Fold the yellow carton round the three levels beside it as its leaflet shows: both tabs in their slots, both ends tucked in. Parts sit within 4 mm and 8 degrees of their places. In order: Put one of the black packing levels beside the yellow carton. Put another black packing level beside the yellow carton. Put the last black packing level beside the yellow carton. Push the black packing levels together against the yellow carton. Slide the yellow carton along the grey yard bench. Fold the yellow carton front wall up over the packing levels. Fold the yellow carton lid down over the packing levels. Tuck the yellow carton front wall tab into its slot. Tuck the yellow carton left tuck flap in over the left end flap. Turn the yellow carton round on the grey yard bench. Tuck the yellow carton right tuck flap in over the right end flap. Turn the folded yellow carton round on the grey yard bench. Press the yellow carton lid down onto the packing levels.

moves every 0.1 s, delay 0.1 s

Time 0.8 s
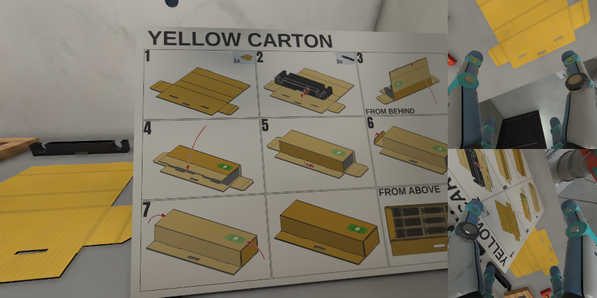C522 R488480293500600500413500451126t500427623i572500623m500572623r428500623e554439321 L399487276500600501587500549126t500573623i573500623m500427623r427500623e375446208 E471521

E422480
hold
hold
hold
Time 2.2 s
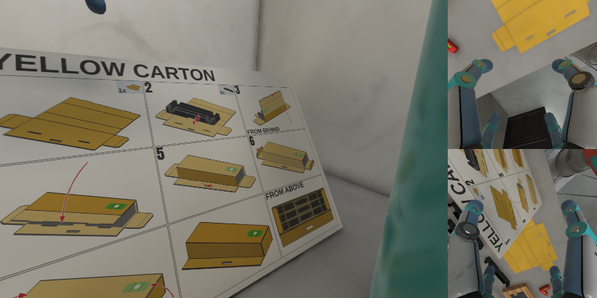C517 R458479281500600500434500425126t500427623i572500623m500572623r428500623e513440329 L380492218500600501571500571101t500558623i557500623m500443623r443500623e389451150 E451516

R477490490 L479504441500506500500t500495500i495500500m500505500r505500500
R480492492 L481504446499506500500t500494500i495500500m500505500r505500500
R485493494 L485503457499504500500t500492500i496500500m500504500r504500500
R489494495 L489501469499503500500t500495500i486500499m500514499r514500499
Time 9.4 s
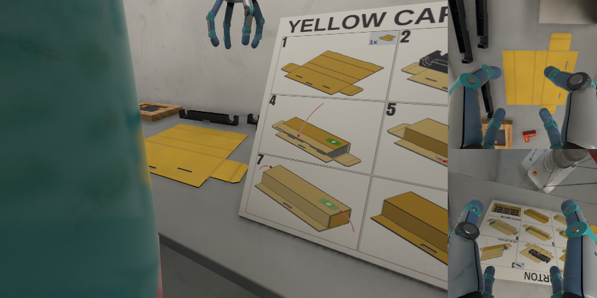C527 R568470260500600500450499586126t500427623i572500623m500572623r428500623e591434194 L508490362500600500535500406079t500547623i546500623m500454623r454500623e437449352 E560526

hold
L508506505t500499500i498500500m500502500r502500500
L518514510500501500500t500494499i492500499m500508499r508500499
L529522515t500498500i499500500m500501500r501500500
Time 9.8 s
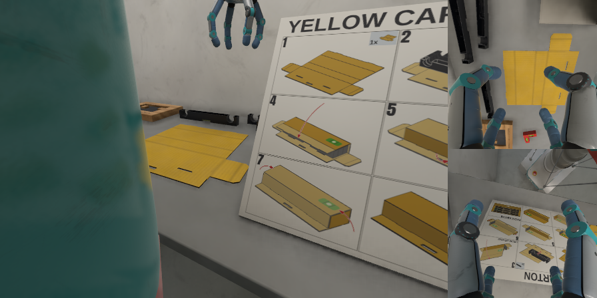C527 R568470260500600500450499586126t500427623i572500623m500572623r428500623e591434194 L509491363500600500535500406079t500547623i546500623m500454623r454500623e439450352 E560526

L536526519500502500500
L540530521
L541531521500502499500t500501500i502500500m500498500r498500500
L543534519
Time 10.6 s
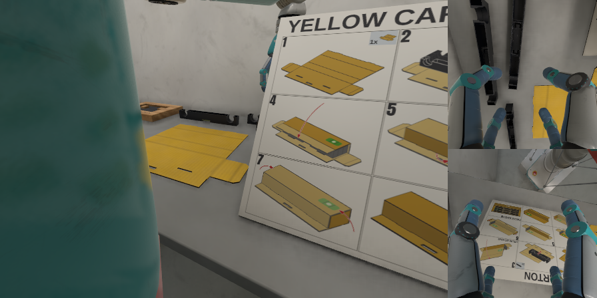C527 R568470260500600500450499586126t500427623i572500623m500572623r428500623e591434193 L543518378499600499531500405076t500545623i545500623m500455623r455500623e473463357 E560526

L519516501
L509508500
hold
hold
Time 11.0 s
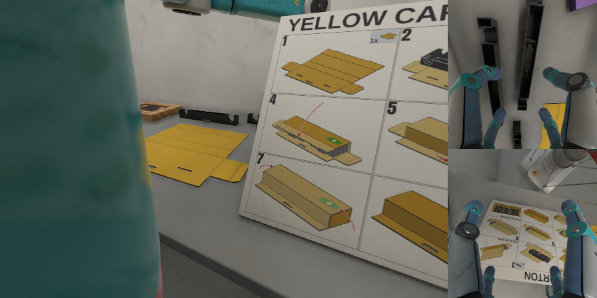C527 R568470260500600500450499586126t500427623i572500623m500572623r428500623e591434193 L552526379499600500531500405076t500545623i545500623m500455623r455500623e483467355 E560526

hold
L498511497500504499500t500495500i495500500m500505500r505500500
L497524494500507499500
L496531494500507500500t500495500i495500500m500505500r505500500
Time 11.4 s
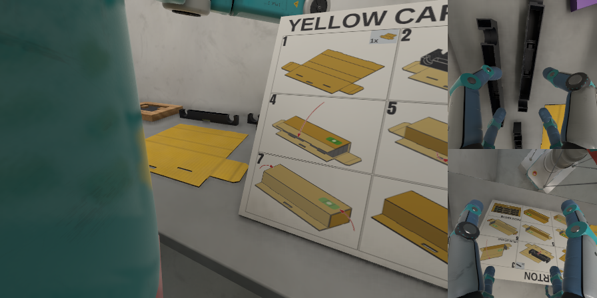C527 R568470260500600500450499586126t500427623i572500623m500572623r428500623e591434194 L552528378500600500529500404074t500544623i544500623m500456623r456500623e483468356 E560526

L497533496500505500500t500495500i495500500m500505500r505500500
L499530497500503499500t500495500i495500500m500505500r505500500
L499523499t500495500i495500500m500505500r505500500
L499511500t500495500i495500500m500505500r505500500
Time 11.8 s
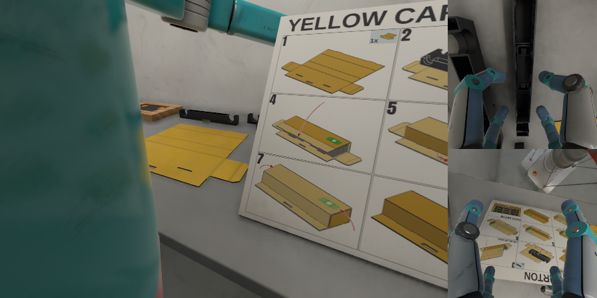C527 R568470260500600500450499586126t500427623i572500623m500572623r428500623e591434193 L551542376500600500521500402061t500537623i538500623m500462623r462500623e482474356 E560526

Lt500495500i495500500m500505500r505500500
L500498499t500495500i495500500m500505500r505500500
Lt500495500i495500500m500505500r505500500
Lt500495500i495500500m500505500r505500500
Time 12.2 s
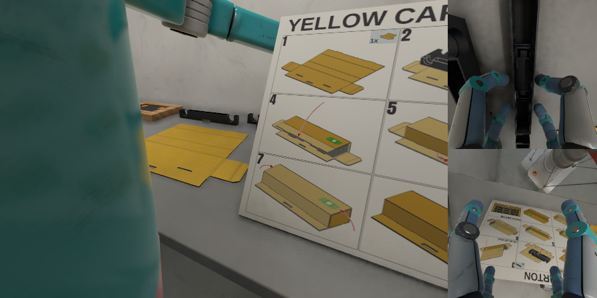C527 R568470260500600500450499586126t500427623i572500623m500572623r428500623e591434194 L551545376501600500521500402049t500531623i532500623m500468623r468500623e482476356 E560526

Lt500495500i495500500m500505500r505500500
Lt500495500i495500500m500505500r505500500
Lt500495500i495500500m500505500r505500500
Lt500499500i495500500m500505500r505500500
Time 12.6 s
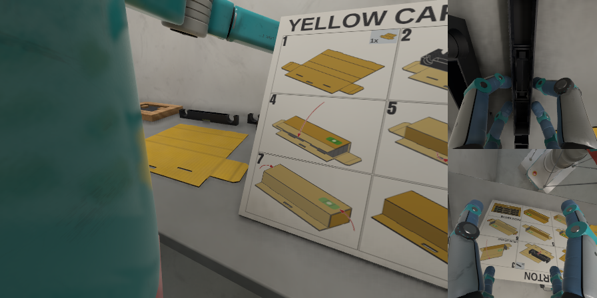C527 R568470260500600500450499586126t500427623i572500623m500572623r428500623e591434194 L551545376501600500521500402038t500525623i527500623m500473623r473500623e482476356 E560526

Li499500500m500500499r505500500
Lt500495498i495500498m500506498r505500498
L499497500t500488495i485500494m500515494r513500494
L499485500t500483492i477500489m500524489r521500489
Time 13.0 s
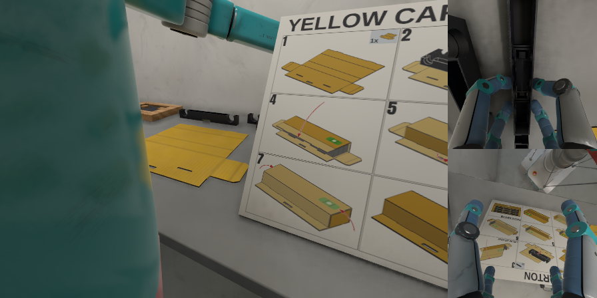C527 R568470260500600500450499586126t500427623i572500623m500572623r428500623e591434193 L551545376501600500521500402035t500523623i525500623m500475623r477500623e483476356 E560526

L498472500t500482492i475500487m500525487r523500488
L489461500500499500500t500483492m500524488
L477459500
L458473502500497500500
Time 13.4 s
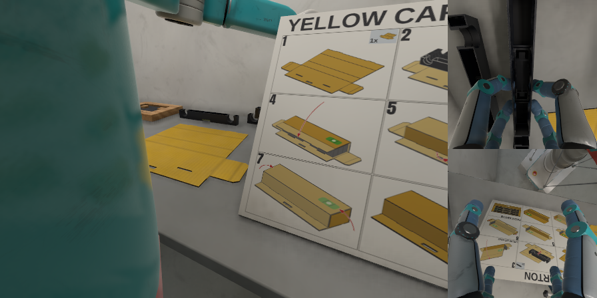C527 R568470260500600500450499586126t500427623i572500623m500572623r428500623e591434194 L548533377501600500522500402031t500522622i523500623m500477622r478500622e479471357 E560526

L443490503500496500500
L436499504499495500500
L436499503499495501500
L436499502500496501500
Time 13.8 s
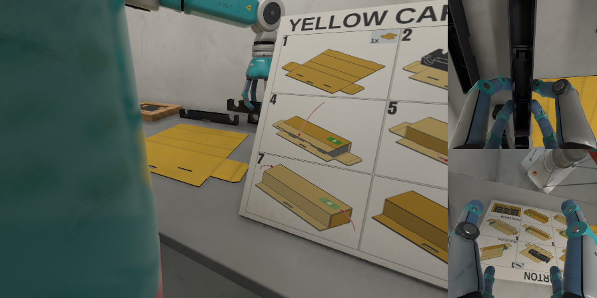C527 R568470260500600500450499586126t500427623i572500623m500572623r428500623e591434193 L524529378501600500528500404031t500522622i523500623m500477622r478500622e457464359 E560526

L436500501500496500500
L437500493499496500500
L439500483499497500500
L445500471500498500500
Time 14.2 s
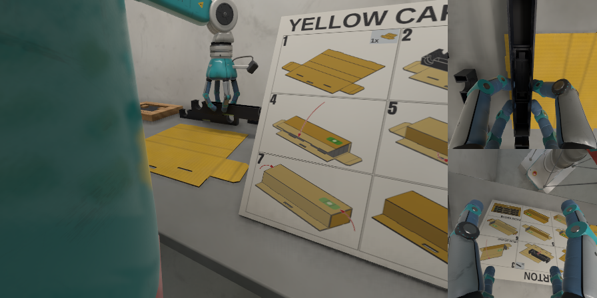C527 R568470260500600500450500586126t500427623i572500623m500572623r428500623e591434193 L496530376501600500533500406031t500522622i523500623m500477622r478500622e434457352 E560526

L450501462
L454501456e463479467
L456501454
L460501456
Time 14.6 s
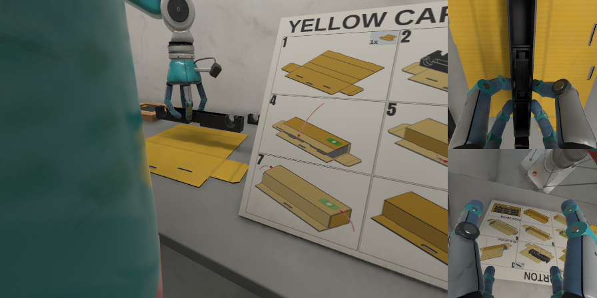C527 R568470260500600500450500586126t500427623i572500623m500572623r428500623e591434194 L475531360501600501534500406031t500522622i523500623m500477622r478500622e415447339 E560526

L463501460
L471500468
L479500478
L489500488
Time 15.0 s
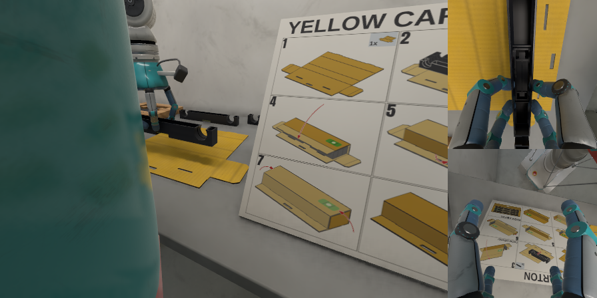C527 R568470260500600500450500586126t500427623i572500623m500572623r428500623e591434194 L461532344501600501535500406031t500522622i523500623m500477622r478500622e405439323 E560526

hold
hold
hold
hold
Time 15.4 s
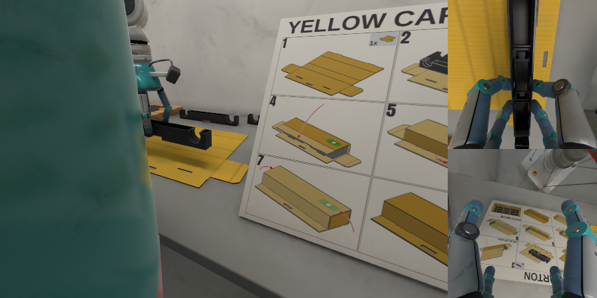C527 R568470260500600500450499586126t500427623i572500623m500572623r428500623e591434193 L459532342501600500534500406031t500522622i523500623m500477622r478500622e403438320 E560526

hold
L502508500
L504518500
L503524500
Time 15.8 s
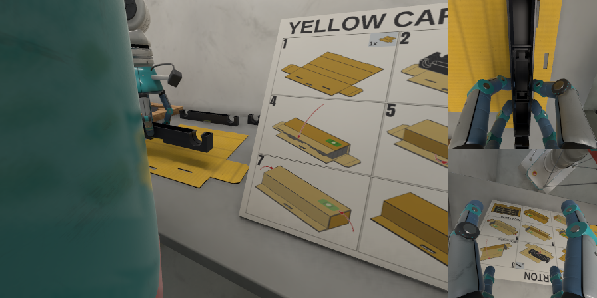C527 R568470260500600500450499586126t500427623i572500623m500572623r428500623e591434194 L460535342501600500534500406031t500522622i523500623m500477622r478500622e404438321 E560526

L501524500
L500518500
L499512500
hold
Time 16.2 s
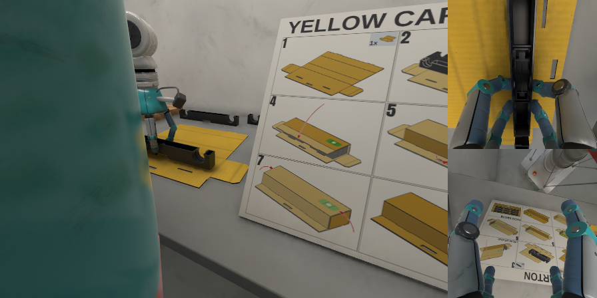C527 R568470260500600500450499586126t500427623i572500623m500572623r428500623e591434193 L461545343501600500534500406031t500522622i523500623m500477622r478500622e409441329 E560526

L500500499
L500499499
hold
hold
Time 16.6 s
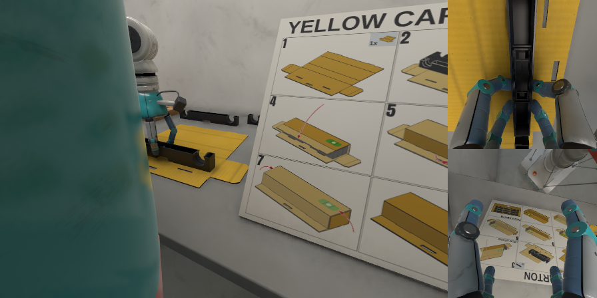C527 R568470260500600500450499586126t500427623i572500623m500572623r428500623e591434194 L461546342501600500534500406031t500522622i523500623m500477622r478500622e409442331 E560526

hold
Lt500492497i487500495m501512495r512500495
Lt500501500i499500500m500501500r501500500
Lt500501500i501500500m500499500r499500500
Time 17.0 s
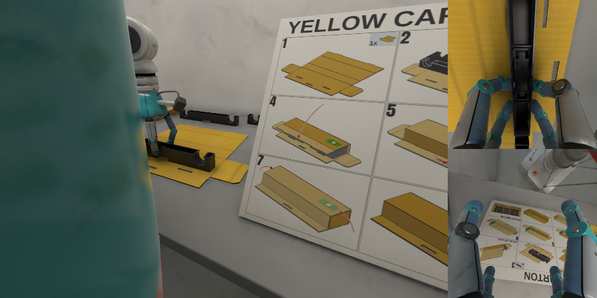C527 R568470260500600500450499586126t500427623i572500623m500572623r428500623e591434193 L461546342501600500534500406032t500522623i523500623m500476623r478500622e409442331 E560526

Lt500502500i502500500m500498500r498500500
Lt500503500i503500500m500497500r497500500
Lt500508500i508500500m500492500r492500500
Lt500519500i518500500m500482500r481500500
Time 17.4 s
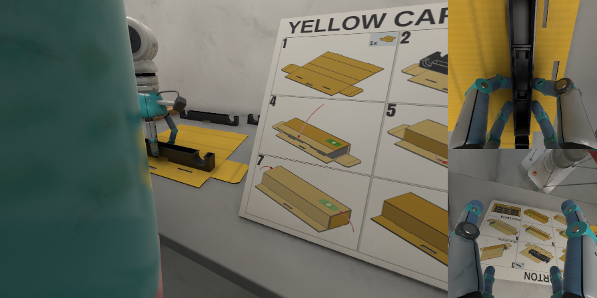C527 R568470260500600500450499586126t500427623i572500623m500572623r428500623e591434193 L461546342501600500534500406039t500526623i527500623m500473623r475500623e409442331 E560526

Lt500520500i519500500m500481500r479500500
Lt500513500r485500500
Li507500500m500493500r493500500
Lm500498500
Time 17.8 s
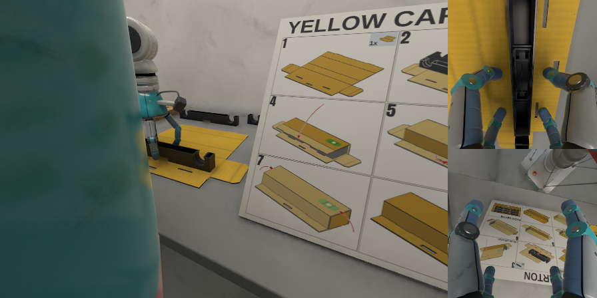C527 R568470260500600500450499586126t500427623i572500623m500572623r428500623e591434193 L461546342501600500534500406077t500545623i545500623m500455623r455500623e409442331 E560526

hold
hold
hold
L499492500e495500494
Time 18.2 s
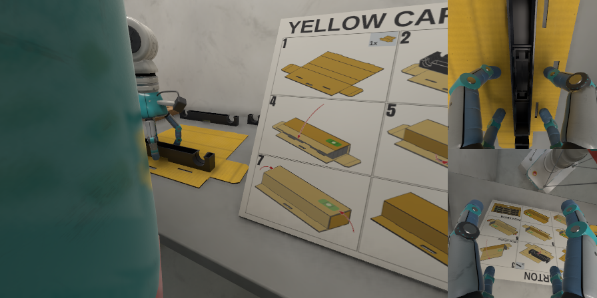C527 R568470260500600500450499586126t500427623i572500623m500572623r428500623e591434193 L461546342501600500534500406078t500546623i546500623m500454623r454500623e409442331 E560526

L499479500e489496485
L503465503e487494480
L508455508500501500500
L519461520
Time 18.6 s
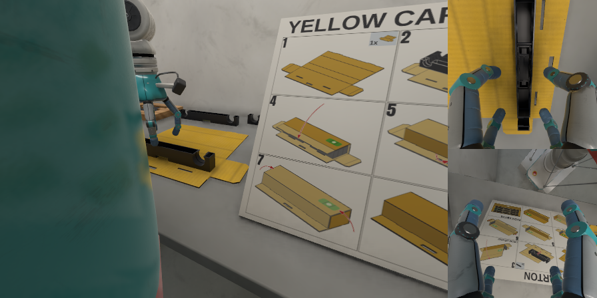C527 R568470260500600500450499586126t500427623i572500623m500572623r428500623e591434194 L461535344501600500534500406078t500546623i546500623m500454623r454500623e406440325 E560526

L532478535500502500500
L541492544499502501500
L544498546
L545498544500502500500
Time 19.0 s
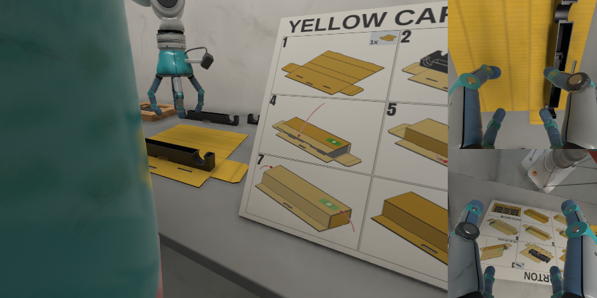C527 R568470260500600500450499586126t500427623i572500623m500572623r428500623e591434193 L476527359500600499532499405078t500546623i546500623m500454623r454500623e411444333 E560526

L546498543
L549498539501501500500
L553499534
L555499529e551521523
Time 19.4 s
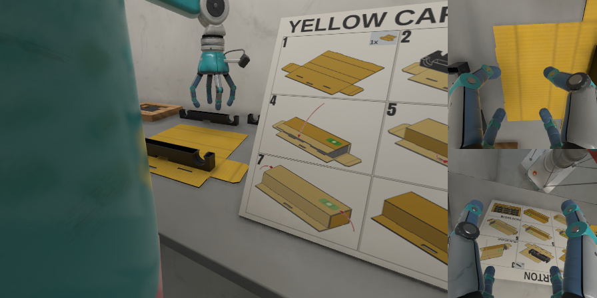C527 R568470260500600500450499586126t500427623i572500623m500572623r428500623e591434193 L497526377500600499530499405078t500546623i546500623m500454623r454500623e429454350 E560526

L557499526e556518518
L558498525
L558499524
L555499523
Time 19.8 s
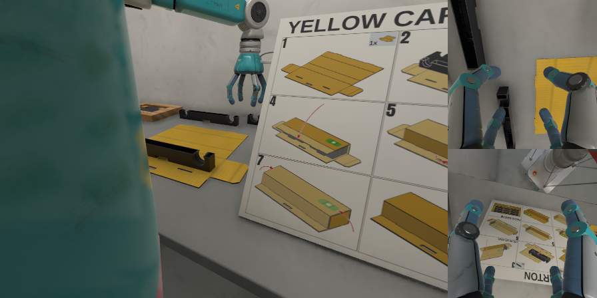C527 R568470260500600500450499586126t500427623i572500623m500572623r428500623e591434193 L522526388499600499530499405078t500546623i546500623m500454623r454500623e453463358 E560526

L551499522
L543499520
L533499515
L521499510
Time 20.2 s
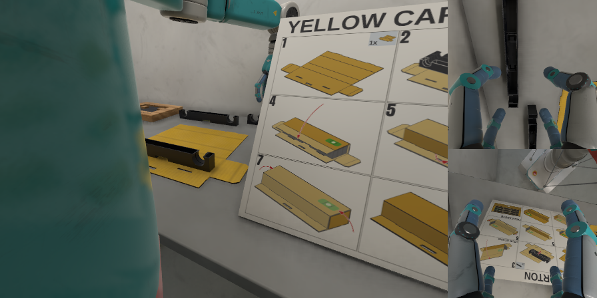C527 R568470260500600500450499586126t500427623i572500623m500572623r428500623e591434193 L543526397500600499530499405078t500546623i546500623m500454623r454500623e481470356 E560526

hold
L501498501
hold
hold
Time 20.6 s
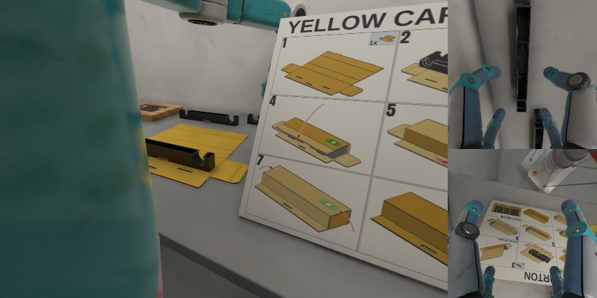C527 R568470260500600500450500586126t500427623i572500623m500572623r428500623e591434193 L547526399500600499530500405078t500546623i546500623m500454623r454500623e491472353 E560526

L498511501501501500500t500495500i495500500m500505500r505500500
L497524501
L498532501t500495500i495500500m500505500r505500500
L499534501500500499500t500495500i495500500m500505500r505500500
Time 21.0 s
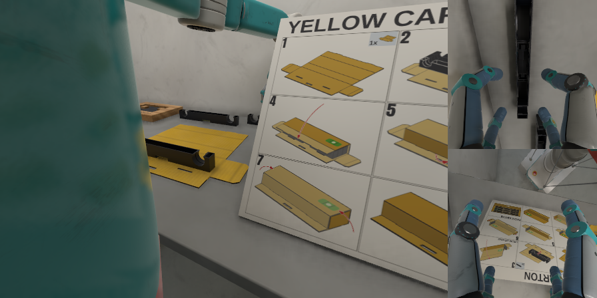C527 R568470260500600500450499586126t500427623i572500623m500572623r428500623e591434193 L546534399499600500529500404071t500542623i543500623m500458623r458500623e491474353 E560526

L499529500t500495500i495500500m500505500r505500500
L499522500t500495500i495500500m500505500r505500500
L499512499t500495500i495500500m500505500r505500500
Lt500495500i494500500m500505500r505500500
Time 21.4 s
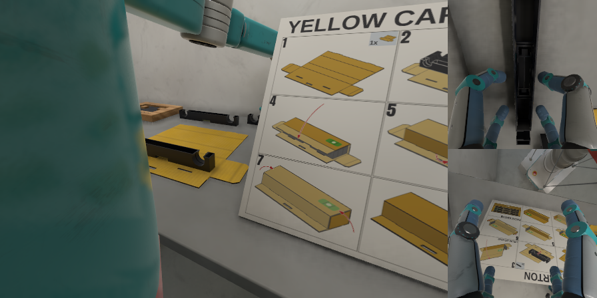C527 R568470260500600500450499586126t500427623i572500623m500572623r428500623e591434193 L547546399500600500529500404059t500536623i537500623m500463623r463500623e492481352 E560526

Lt500495500i494500500m500505500r505500500
Lt500495500i494500500m500505500r505500500
Lt500495500i494500500m500505500r505500500
Lt500495500i494500500m500505500r505500500
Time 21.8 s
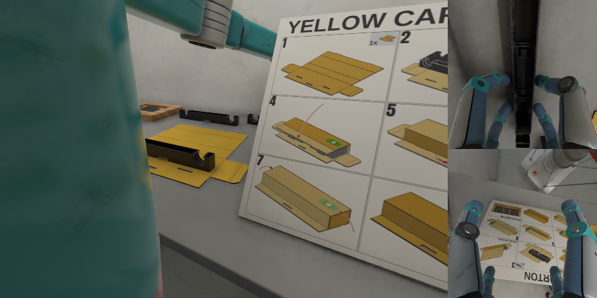C527 R568470260500600500450499586126t500427623i572500623m500572623r428500623e591434193 L546546399500600500529500404047t500530623i531500624m500469623r469500623e492482352 E560526

Lt500495500i494500500m500505500r505500500
Lt500495500i494500500m500506500r505500500
Lt500495500i494500500m500506500r505500500
Lt500500499i499500500m500506500r506500500
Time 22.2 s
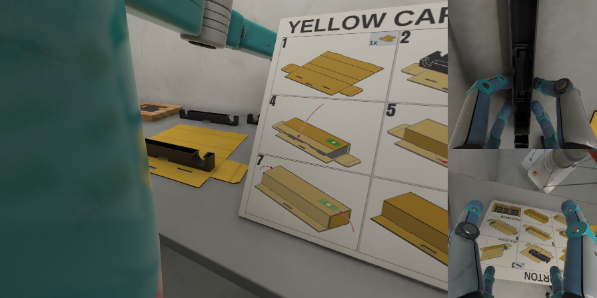C527 R568470260500600500450499586126t500427623i572500623m500572623r428500623e591434193 L546546399500600500529500404037t500525624i525500624m500474624r474500623e492482352 E560526

Lt500500499i500500499m500500499r506500499
L500497500t500492497i488500495m500510496r509500496
L500485500t500484494i479500490m500519491r517500492
L498471499t500480491i472500486m500526487r524500487
L488461496t500482492
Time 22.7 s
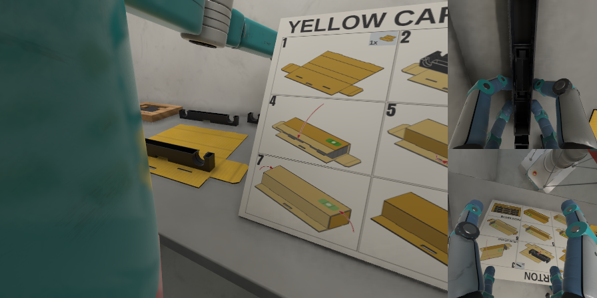C527 R568470260500600500450499586126t500427623i572500623m500572623r428500623e591434193 L547544399500600500529500404033t500523623i523500623m500476623r477500623e492480352 E560526

L476459491
L460473487500499500500i475500487
L448490483500498500500
L441499480499498500500
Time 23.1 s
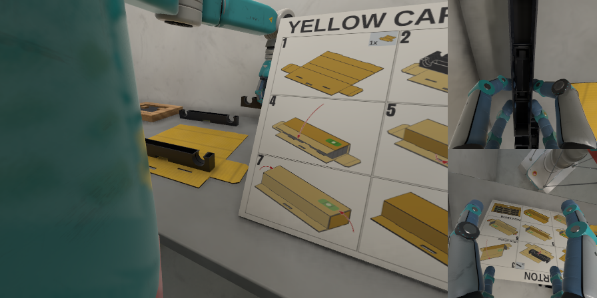C527 R568470260500600500450499586126t500427623i572500623m500572623r428500623e591434193 L537530396500600501530501405031t500522623i522500623m500477623r478500622e475471358 E560526

L439500479499498500500e435480497
L438500478499498500500
L438500476499498500500
L440500472
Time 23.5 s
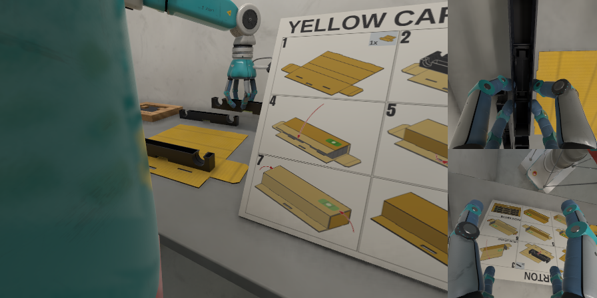C527 R568470260499600500450499586126t500427623i572500623m500572623r428500623e591434193 L511530388500600501533501406031t500522623i522500623m500477623r478500622e446462357 E560526

L443500468499499500500
L446501463
L449502459
L453502458e464478466
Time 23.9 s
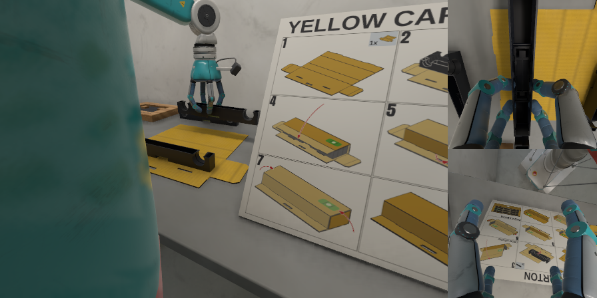C527 R568470260500600500450500586126t500427623i572500623m500572623r428500623e591434194 L486531374500600501534501406031t500522623i522500623m500477623r478500622e424452346 E560526

L457501460
L466501468
L474501477
L486500487
